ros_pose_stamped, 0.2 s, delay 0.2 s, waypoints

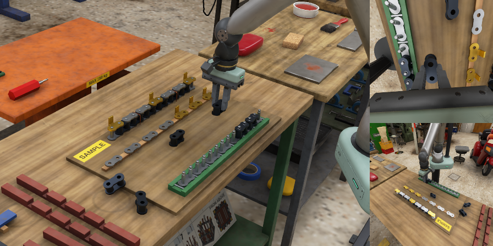R 472 -158 107, 0 0 -100, 79 -61 0, 21. Camera 727 1237 887, -10 -85 -52, -99 7 8
pose: {position: {x: 0.4724, y: -0.1584, z: 0.1069}, orientation: {x: 0.897, y: 0.443, z: 0.000, w: 0.000}}
gripper: {position: 0.0206}

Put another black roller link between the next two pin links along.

pose: {position: {x: 0.4477, y: -0.0790, z: 0.1156}, orientation: {x: 0.897, y: 0.443, z: 0.001, w: 0.002}}
gripper: {position: 0.0000}
